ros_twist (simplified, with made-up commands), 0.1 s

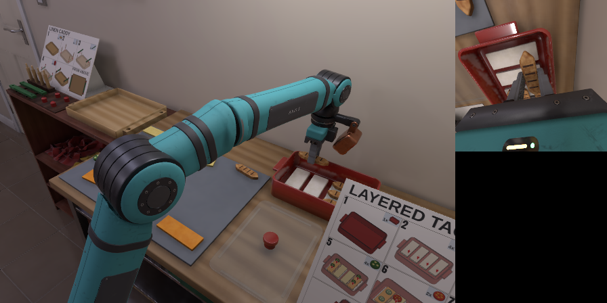R 858 91 94, 0 0 -100, 93 37 0, 26. Camera 208 -360 620, 48 67 -57, 82 -56 3

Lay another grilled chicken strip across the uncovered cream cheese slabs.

twist: {linear: {x: 0.000, y: 0.000, z: 0.000}, angular: {x: 0.00, y: 0.00, z: 0.00}}
gripper: {position: 0.023}
